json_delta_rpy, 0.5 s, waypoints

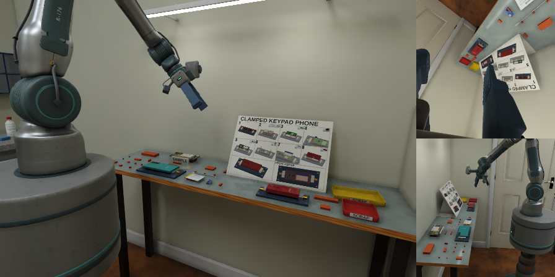R 467 -223 333, 22 -58 -79, 93 37 -1, 90. Base. Camera -331 -626 405, 88 42 -22, 43 -90 1

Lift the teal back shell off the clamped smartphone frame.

{"arm": {"position": {"x": 5.2, "y": 52.8, "z": -10.6}, "rotation": {"roll": 2.3, "pitch": 10.2, "yaw": 30.4}}}
